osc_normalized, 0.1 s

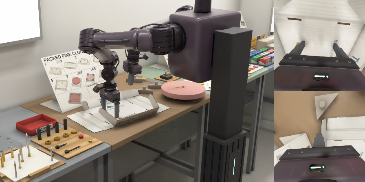R 613 -99 80, 13 -1 -99, -99 3 -13, 0. L 475 161 15, 0 0 -100, 100 -4 0, 100. Base. Camera -1012 1343 802, 69 -64 -33, -67 -74 1

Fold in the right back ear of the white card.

[0.012, -0.002, -0.002, 0.007, -0.007, 0.002, 1.00, 0.000, 0.002, 0.000, 0.000, 0.000, 0.000, -0.82, 0.000, 0.000, 0.000]
